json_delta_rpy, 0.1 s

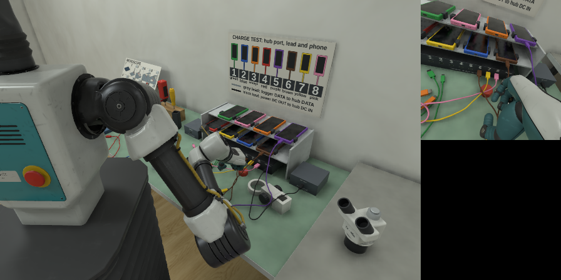R 360 -377 835, 29 18 -94, 54 -84 0, 13, tips 17 27 106, 17 67 108, 6 44 74, -10 40 66, -21 39 60. Base. Camera -420 -365 1442, 85 6 -52, 5 -100 -4

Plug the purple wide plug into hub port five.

{"arm": {"position": {"x": -3.6, "y": 1.7, "z": -1.4}, "rotation": {"roll": 0.2, "pitch": -0.2, "yaw": 1.0}}}
